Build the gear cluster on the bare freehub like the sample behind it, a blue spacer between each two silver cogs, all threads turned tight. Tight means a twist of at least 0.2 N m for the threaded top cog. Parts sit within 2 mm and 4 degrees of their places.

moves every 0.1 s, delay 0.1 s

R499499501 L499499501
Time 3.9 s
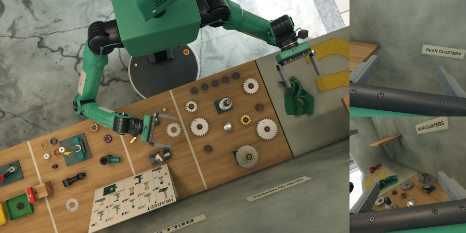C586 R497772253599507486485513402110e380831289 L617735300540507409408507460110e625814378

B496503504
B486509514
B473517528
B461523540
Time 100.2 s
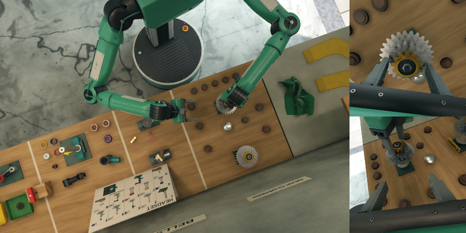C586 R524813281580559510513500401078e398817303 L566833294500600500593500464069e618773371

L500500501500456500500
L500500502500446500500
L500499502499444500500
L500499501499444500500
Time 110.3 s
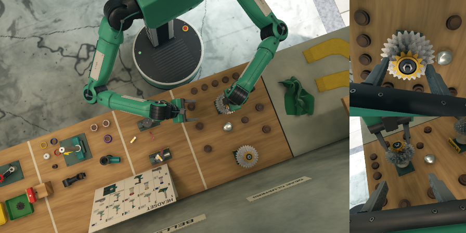C586 R524813281580559510513500401078e398817303 L566832294500600500540500408069e613793373

L500499502500488500500
hold
L500499501500500500460
L500499501500500500460
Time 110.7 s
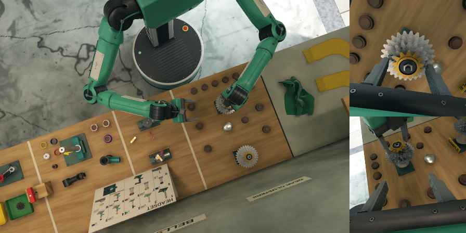C586 R524813281580559510513500401078e398817303 L566832294500600500565500424069e612795373

L500499501500501500460
L500499501500501500490
L500499501500504500490
L500499501500523500490
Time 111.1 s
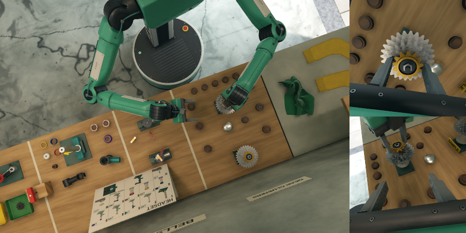C586 R524813281580559510513500401078e398817303 L566832294500600500565500424056e612795373

L500499501500544500500
L500499501500554500500
L500499501500556500500
L500499501500557500500
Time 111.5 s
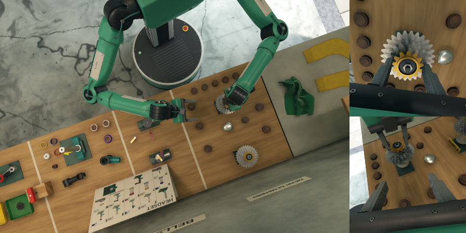C586 R524813281580559510513500401078e398817303 L566832294500600500517500401056e614792373

L500499502500556500500
L500499502501556500500
L500499502501557500500
L500499502501557500500
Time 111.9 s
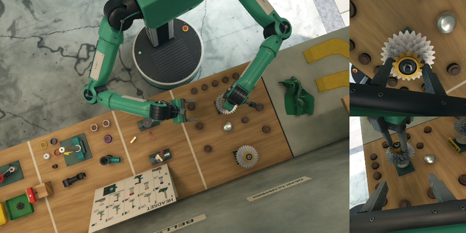C586 R524813281580559510513500401078e398817303 L566832294500600499438500421056e615787373

L500499502501556500500
L500499502501556500500
L500499502501556500500
L501499502500557500500
